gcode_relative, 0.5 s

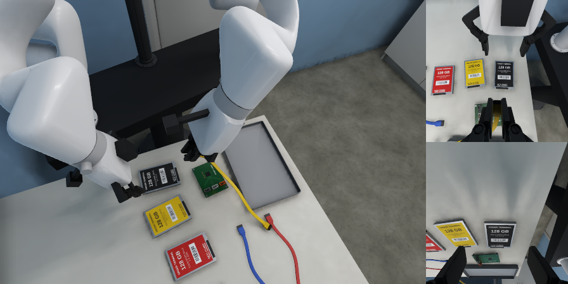R 432 -251 80, 9 33 -94, -97 24 -1, 89. L 482 -118 147, -10 -49 -87, -98 21 0, 13. Camera 721 -250 645, -40 31 -86, 54 84 5

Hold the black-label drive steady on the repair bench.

T1 G91 G1 X-1.1 Y13.9 Z-22.5 A0.0 B0.0 C-0.2 S89.0
T2 G91 G1 X-3.7 Y-1.5 Z-72.5 A-0.3 B0.3 C-2.0 S0.0
